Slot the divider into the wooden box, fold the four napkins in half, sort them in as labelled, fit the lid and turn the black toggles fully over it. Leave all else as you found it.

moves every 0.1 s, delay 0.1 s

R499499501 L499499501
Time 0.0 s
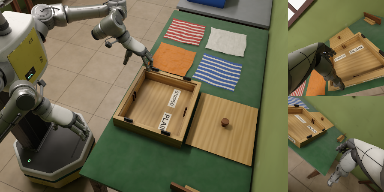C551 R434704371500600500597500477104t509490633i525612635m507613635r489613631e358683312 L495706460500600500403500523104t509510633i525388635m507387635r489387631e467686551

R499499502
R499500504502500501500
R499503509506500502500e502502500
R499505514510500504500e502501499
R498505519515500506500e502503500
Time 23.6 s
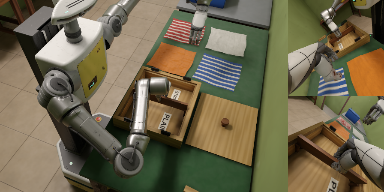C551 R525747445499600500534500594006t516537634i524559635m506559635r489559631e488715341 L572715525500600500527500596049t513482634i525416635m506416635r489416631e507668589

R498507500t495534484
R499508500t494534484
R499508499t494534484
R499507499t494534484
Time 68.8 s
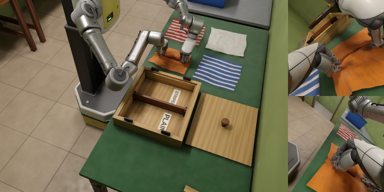C551 R530765551501600502544498590000t517543633i525558635m506558634r489554632e470724456 L566764533499600499544502590000t516462636i525448635m506446636r489448631e558721639

R500493503t500506498 L500494502t502484495
R500491503t500506498 L500491503t502484495
R500491503t500506499 L500490504t502485495
R500491503t500506499 L500490503t502485495
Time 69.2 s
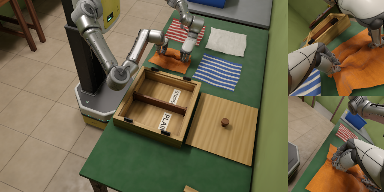C551 R531762552501600502544498590000t517543633i525558635m506558634r489554632e471723456 L566762534499600499544502590000t516461635i525447635m506446636r489448631e558720640

R500491503t500506498 L500491503t502485495
R500491503t500506498m500497500r500499500 L500491503t502485495
R500491503t500506498 L500491502t502485495
R500491503t500506498 L500491502t502485495
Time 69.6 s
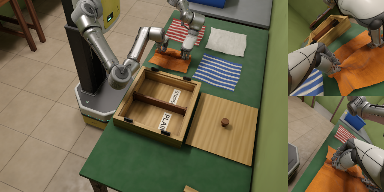C551 R531758553501600502544498590000t517544633i525558635m506558635r489553632e473721456 L567758535499600499544502590000t517461635i525447635m506446636r489448631e559718641

R500491503t500507498i498494499 L500491503t502485496
R500491503t500507498 L500491503t502485496
R500491503t500507498i499494498m500497499r500499500 L500491503t502485495
R500491503t501508497i499494498 L500491503t502485495i498507497
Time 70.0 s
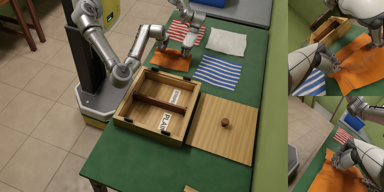C551 R532755554501600502544498590000t517543634i524557636m506557635r489553632e475719457 L567755536499600499544502590000t517461635i525447635m506446636r489448631e560716642

R500492503t501509497r500499500 L500491503t502485495
R500495502t501509497 Lt502485495
Rt501509497 L499497500t502486495
R499499500t501509497 L499499500t502486496
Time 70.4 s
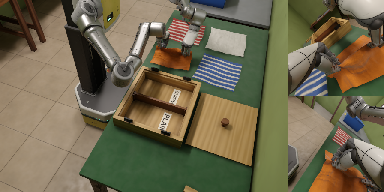C551 R532752554501600502544498590000t517543634i525557636m506556635r489552632e477717457 L567752537499600499544502590000t517460635i525447635m506446636r489448631e560715643

R499499500t501509497 Lt502486496
Rt501509497 Lt502486496
Rt501509497 Lt502486495
R500497502t501509497 L500497502t502486495
R501493504t501509497 L501493504t502486496
R501490507t501509497 L502489506t502486496
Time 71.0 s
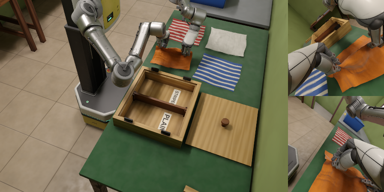C551 R532751555501600502544498590000t517543634i525557636m506556635r489552632e477717457 L567752537499600499544502590000t517460635i525447635m506446636r489448631e560715643

R501489508t501509497 L502488508t502486496
R501488508t501509497 L502488508t502486496
R501488507t501509497 L502488507t502486496
R501488507t501509497 L502488506t502486496
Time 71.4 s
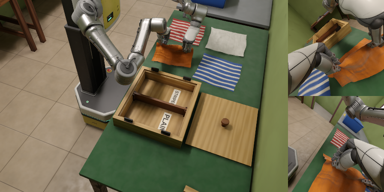C551 R533747558501600502544498590000t517543634i525557636m506556635r489552632e481715459 L569747540499600499544502590000t517460635i525447635m506446636r489448631e561712645

R502488507t501509497 L502488506t502486496
R502489507t501509497 L502489507t502486496
R501489507t501509497 L502489507t502486495
R501488507t501509497 L502488507t502486495
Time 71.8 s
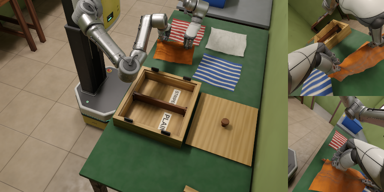C551 R534742561501600502544498590000t517543634i525557636m506556635r489552632e484712461 L570742543499600499544502590000t517460635i525446635m506446637r489448631e562710647

R501488507t501509497 L502488507t502486496
R501489508t501509497 L502489507t502486496
R501489508t501509497 L502489507t502486496
R501489507t501509497 L502488507t502486496
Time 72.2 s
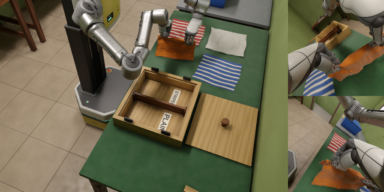C551 R535738564501600501544498590000t517543634i525557636m506556635r489552632e488709463 L571738546499600499544502590000t517460635i525446635m506446637r489448631e562707649

R501488507t501509497 L502488506t502486496
R501490506t501509497 L502490505t502486496
R500495503t501509497 Lt502486495
Rt501509497 Lt502486495
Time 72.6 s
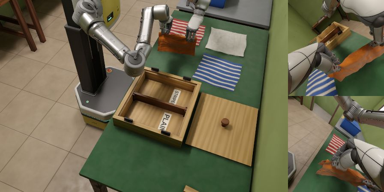C551 R536733566501600502544498590000t517543634i525557636m506556635r489552632e491707465 L573734548499600499544502590000t517460635i525446635m506446637r489448631e563705651

Rt501509497 Lt502486496
Rt501509497 Lt502486496
Rt501509497 Lt502486496
Rt501509497 Lt502486496
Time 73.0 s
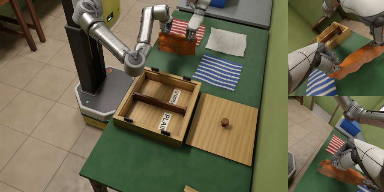C551 R536733566501600502544498590000t517543634i525557636m506556635r489552632e492706465 L573734548499600499544502590000t517460635i525446635m506446637r489448631e563705651

Rt501509497 Lt502486496
Rt501509497 Lt502486495
Rt501509497 Lt502486495
Rt501509497 Lt502486496
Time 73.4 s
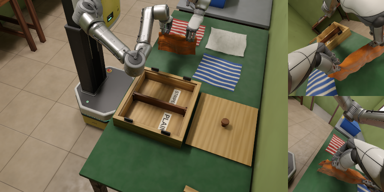C551 R536733566501600502544498590000t517543634i525557636m506556635r489552632e492707465 L573734548499600499544502590000t517460635i525446635m506446637r489448631e563705651

Rt501509497 Lt502486496
Rt501509497 Lt502486496
Rt501509497 Lt502486496
Rt501509497 Lt502486496
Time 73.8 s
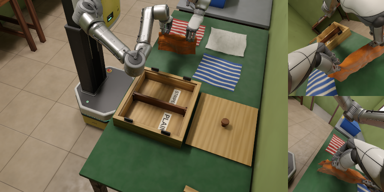C551 R536733566501600502544498590000t517543634i525557636m506556635r489552632e492707465 L573734548499600499544502590000t517460635i525446635m506446637r489448631e563705651

Rt501509497 Lt502486495
Rt501509497 Lt502486495
Rt501509497 Lt502486496
Rt501509497 Lt502486496
Rt501509497 Lt502486496
Rt501509497 Lt502486496
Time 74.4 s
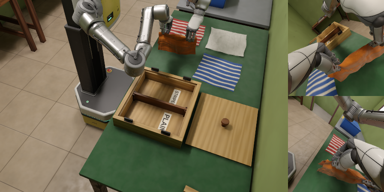C551 R536733566501600502544498590000t517543634i525557636m506556635r489552632e492707465 L573734548499600499544502590000t517460635i525446636m506446637r489448631e563705651

Rt501509497 Lt502486496
R498500499t501509497 L498499499t502486495
R497501497t501509497 L498500497t502486495
R496501494499500500500t501509497 L497501494t502486496
R496502491t501509497 L496502492t502486496
R495504489t501509497 L495504490501499499500t502486496
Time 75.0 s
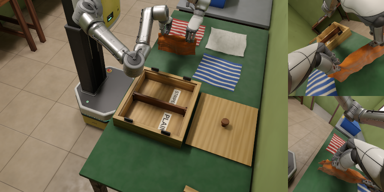C551 R535734564501600501544499590000t517543634i525557636m506556635r489552632e490707464 L572734546499600499544502590000t517460635i525446636m506446637r489448631e563705650

R494506488499500501500t501509497 L494505488t502486496
R494507487499499501500t501509497 L493506487t502486496
R494507487t501509497 L494507488500500499500t502486495
R493507488t501509497 L495507489t502486495
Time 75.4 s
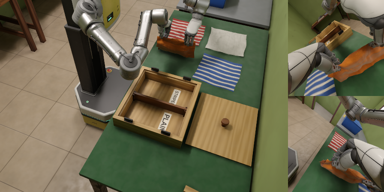C551 R533737559500600500543500590000t517543634i525557636m506556635r489552632e486707460 L570737541500600500543500590000t517460635i525446636m506446637r489448631e563706646

R493508488t501509497 L494507489t502486496
R494509488500499500500t501509497 L495508489500499500500t502486496
R495509489t501509497 L495509489t502486496
R495510489t501509497 L495510490t502486496
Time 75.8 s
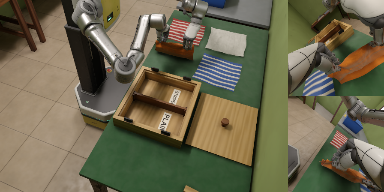C551 R531741554500600500542500591000t517543634i525557636m506556635r489552632e480709456 L568741536500600500542500591000t517460635i525446636m506446637r489448631e563708641

R495510490t501509497 L495510491500499499500t502486496
R494510489499499500500t501509497 L494510490t502486495
R494510489t501509497 L495510490499499500500t502486495
R494511490t501509497 L495511490t502487496
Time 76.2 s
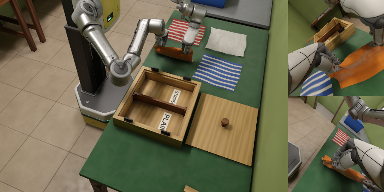C551 R529746549500600499541500591000t517543634i525557636m506556635r489552632e475710453 L566745532500600500541500591000t517460635i525446636m506446637r489448631e562711638

R495510490t501509497 L495510490t502486496
R495510490500499500500t501509497 L495510491500499499500t502486496
R495510489t501509497 L495510491t502486496
R495511489t501509497 L495510490t502486496
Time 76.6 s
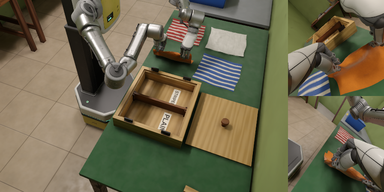C551 R527750544500600500540500591000t517543634i525557636m506556635r489552632e469712450 L564750527500600500540500592000t517460635i525446636m506446637r489448631e561714634

R495511490t501509497 L495510490t502486496
R495510490500499500500t501509497 L495510490500499500500t502486495
R494509490t501509497 L495509491t502486495
R494509489t501509497 L495509491t502486496
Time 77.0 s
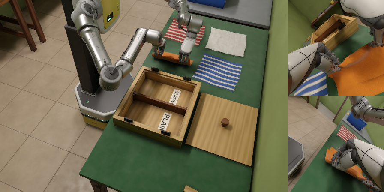C551 R525755539500600500540500592000t517543634i525557636m506556635r489552632e463713448 L562755523500600500539500592000t517460635i525446636m506446637r489448631e559716630

R495509489t501509497 L495509490t502486496
R495509489500499500500t501509497 L495508489499499500500t502486496
R494508488t501509497 L495508489t502486495
R494507488500499500500t501509497 L495507489500499499500t502486495
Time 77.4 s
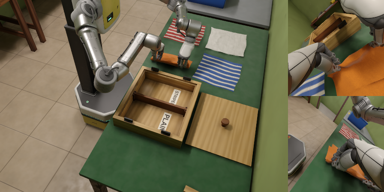C551 R523759534500600500539500592000t517543634i525557636m506556635r489552632e457714445 L560759518500600500539500592000t517460635i525446636m506446637r489448631e558719626

R495506489t501509497 L495506490500499499500t502486496
R495505491t501509497 L495505491t502486496
R496504493t501509497 L496504494t502486496
R497502496499499500500t501509497 L497502496t502486496
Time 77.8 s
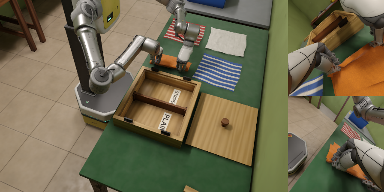C551 R521762529500600500538500592000t517543634i525557636m506556635r489552632e452713443 L558762513500600500538500593000t517460635i525446636m506446637r489448631e557720621

R499501498t501509497 L498501498500499500500t502486496
R499500500t501509497 Lt502486496
Rt501509497 Lt502486495
Rt501509497 Lt502486496
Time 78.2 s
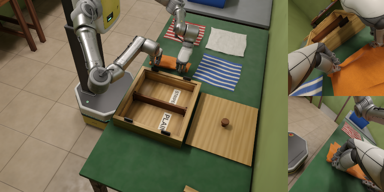C551 R520763528500600499537501593000t517543634i525557636m506556635r489552632e451712443 L558763512500600500537500593000t517460635i525446636m506445637r489448631e556721620

Rt501509497 Lt502486496
Rt501509497 Lt502486496
R500501501t501509497 L500501501t502486496
R500502501t501509497 L500502501t502486496
R500502501t501509497 L499503501t502486496
R499502501t501509497 L500503502t502487496
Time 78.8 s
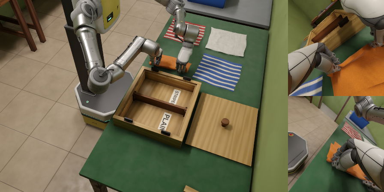C551 R520764527500600499537501593000t517543634i525557636m506556635r489552632e451713443 L558763512500600500537500593000t517460635i525446636m506445637r489448631e556721620

Rt501509497 L500502502t501487496
Rt501509497 Lt501487496
Rt501509497 Lt501487496
Rt501509497 L500501502t501487496
Rt501509497 Lt501487496
Rt501509497 Lt501487496
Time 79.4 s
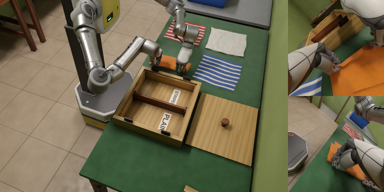C551 R520764527500600499537501593000t517543634i525557636m506556635r489552632e451713443 L558764512500600500537500593000t517459635i526444636m506445637r489448631e556721620

Rt500504499i500499499m500502500r500504501 Lt501492497i499504499m500502498r500495501
Rt498490500i501512500m501515501r499517501 Lt498508499i500488501m501486500r499482502
Rt496476500i500523500m500522500r500527500 Lt496522499i501475500m500478499r500472501
Rt496474500i500526500m500524500r500529500 Lt496525500i501473499m500476499r500473499
Rt497483500i499520500m500516500r500517499 Li500481499m499484499
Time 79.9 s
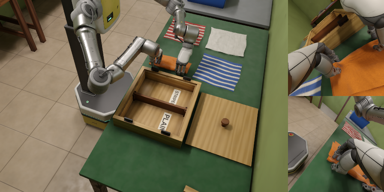C551 R520764527500600499537501593030t515527634i525573636m506574635r489574632e451713443 L558764512500600500537500593029t515473635i526427637m507428636r488425633e556721620

Ri499513499r500508499 Li498492499m500490499
Ri500503500r500502499
Ri500498500 Lr500499500
hold
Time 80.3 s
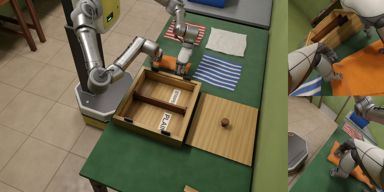C551 R520764527500600499537501593055t513516634i525588635m506586635r489586631e451713443 L558764512500600500537500593053t513484634i525415635m507414635r489414631e556721620

Ri500498500
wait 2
L500500501498500501500
L500500502497500501500
L500500504
